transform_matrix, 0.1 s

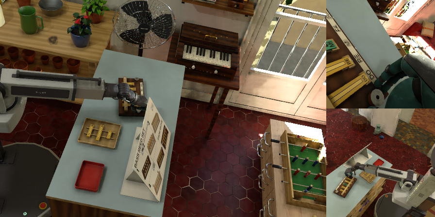R 738 117 48, 0 0 -100, 92 38 0, 33, tips 15 23 122, 24 71 122, 6 72 123, -8 30 75, -18 31 68. Base. Camera 588 -1172 1584, 14 64 -75, 99 -5 14
matrix: -0.380 0.925 0.001 0.738 0.925 0.380 -0.003 0.117 -0.003 0.000 -1.000 0.048; gripper: 0.033; thumb: 0.015 0.023 0.122; index: 0.024 0.071 0.122; middle: 0.006 0.072 0.123; ring: -0.008 0.030 0.075; little: -0.018 0.031 0.068
base: 0.000 0.000 0.000

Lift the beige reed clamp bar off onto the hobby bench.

matrix: -0.364 0.931 0.000 0.737 0.931 0.364 -0.001 0.119 -0.001 0.000 -1.000 0.071; ring: -0.008 0.031 0.078; little: -0.018 0.032 0.069
